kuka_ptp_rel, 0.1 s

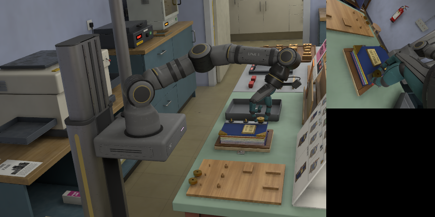R joints -35 68 -71 56 34 114 131, 496 -5 71, 0 0 -100, -89 -45 0, 12, tips 13 22 105, 13 56 106, 5 36 62. Torso joints 503. Base. Camera 635 -1274 588, -34 88 -34, 94 32 -10

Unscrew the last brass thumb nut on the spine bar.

PTP_REL {A1 -0.38, A2 -0.12, A3 -0.06, A4 0.47, A5 -0.38, A6 -0.48, A7 -0.71}
GRIP(0.0)
SET_thumb({thumb_x 0.0, thumb_y -3.7, thumb_z -1.0})
SET_index({index_x 0.0, index_y 2.7, index_z -0.9})
